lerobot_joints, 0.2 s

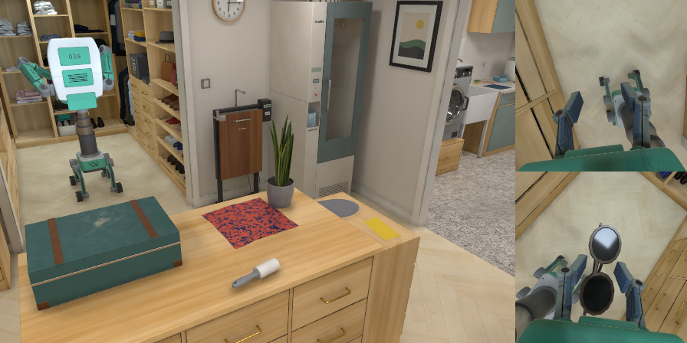R joints 150 12 30 144 -135 -27 124, 387 -135 489, 48 23 -85, 42 -91 -1, 46. L joints 133 24 53 132 -82 -55 96, 375 136 487, 21 0 -98, 0 -100 0, 62. Torso joints 241. Base. Camera -4210 506 1465, 79 -47 -40, -52 -86 0
{"right_j1.pos": 150.2, "right_j2.pos": 11.7, "right_j3.pos": 30.3, "right_j4.pos": 143.6, "right_j5.pos": -135.3, "right_j6.pos": -26.8, "right_j7.pos": 123.8, "right_grip.pos": 39, "left_j1.pos": 132.9, "left_j2.pos": 24.3, "left_j3.pos": 52.7, "left_j4.pos": 131.9, "left_j5.pos": -82.1, "left_j6.pos": -54.9, "left_j7.pos": 95.9, "left_grip.pos": 53, "t1.pos": 241.1, "forward.pos": 0.0, "left.pos": 0.0, "turn_left.pos": 0.0}

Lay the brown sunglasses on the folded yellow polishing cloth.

{"right_j1.pos": 150.2, "right_j2.pos": 11.7, "right_j3.pos": 30.3, "right_j4.pos": 143.6, "right_j5.pos": -135.3, "right_j6.pos": -26.8, "right_j7.pos": 123.8, "right_grip.pos": 37, "left_j1.pos": 132.9, "left_j2.pos": 24.3, "left_j3.pos": 52.7, "left_j4.pos": 131.9, "left_j5.pos": -82.1, "left_j6.pos": -54.9, "left_j7.pos": 95.9, "left_grip.pos": 53, "t1.pos": 241.1, "forward.pos": -53.8, "left.pos": 1.0, "turn_left.pos": 0.4}
